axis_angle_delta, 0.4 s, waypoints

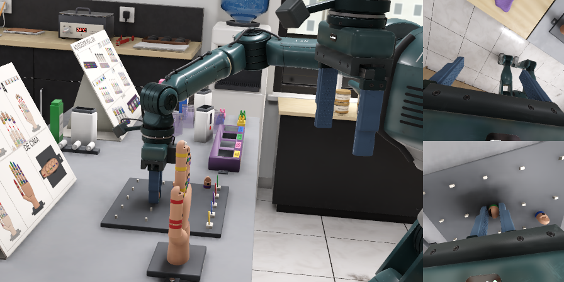R 516 -272 25, 0 -1 -100, -27 -96 1, 22. L 379 340 332, 0 0 -100, 0 -100 0, 110. Base. Camera 684 1033 512, -20 -94 -27, -98 19 7

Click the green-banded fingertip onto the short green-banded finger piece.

right position: 0.0 0.1 0.7; gripper: 0.0
